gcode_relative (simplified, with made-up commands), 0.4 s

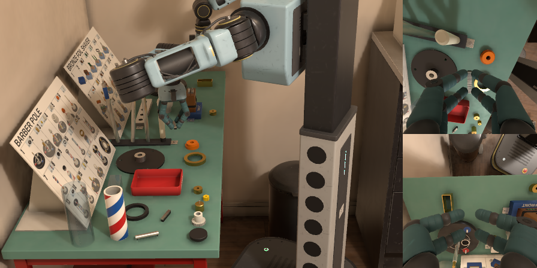R 473 -319 111, 0 0 -100, -42 91 0, 14, tips 19 -15 109, 19 15 109, -19 15 109, -19 -15 109. L 337 136 109, 0 1 -100, -79 -61 0, 5, tips 19 10 131, 19 -11 131, -19 -11 130, -19 10 130. Base. Camera -530 1479 906, 44 -77 -47, -88 -48 -5

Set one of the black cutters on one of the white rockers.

T1 G91 G1 X0.0 Y-0.4 Z-0.1 A0.0 B0.0 C0.0 S14.1
T2 G91 G1 X27.2 Y-90.0 Z12.4 A0.4 B0.0 C-4.2 S0.0
